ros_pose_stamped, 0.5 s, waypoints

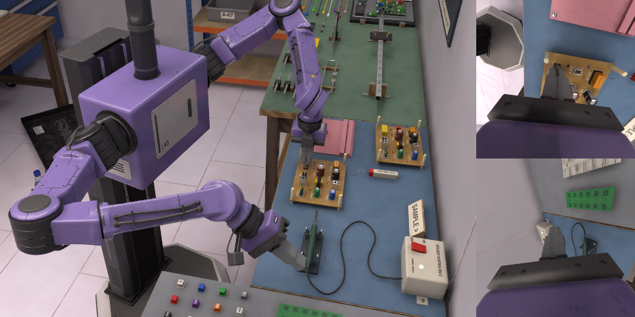R 594 -247 952, 74 21 -64, -62 -17 -77, 0. L 421 225 840, -2 7 -100, 96 27 0, 5. Base. Camera 835 -920 1748, -39 70 -60, 87 49 -1
right_pose: {position: {x: 0.5937, y: -0.2468, z: 0.9524}, orientation: {x: -0.722, y: 0.548, z: -0.254, w: 0.337}}
right_gripper: {position: 0.0000}
left_pose: {position: {x: 0.4210, y: 0.2247, z: 0.8401}, orientation: {x: -0.605, y: -0.795, z: -0.023, w: 0.027}}
left_gripper: {position: 0.0049}
base: {forward: 0.0000, left: 0.0000, turn_left: 0.000}

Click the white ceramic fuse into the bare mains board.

right_pose: {position: {x: 0.5937, y: -0.2464, z: 0.9528}, orientation: {x: -0.721, y: 0.549, z: -0.255, w: 0.336}}
left_pose: {position: {x: 0.4222, y: 0.2230, z: 0.8359}, orientation: {x: -0.604, y: -0.795, z: -0.028, w: 0.038}}
left_gripper: {position: 0.0000}
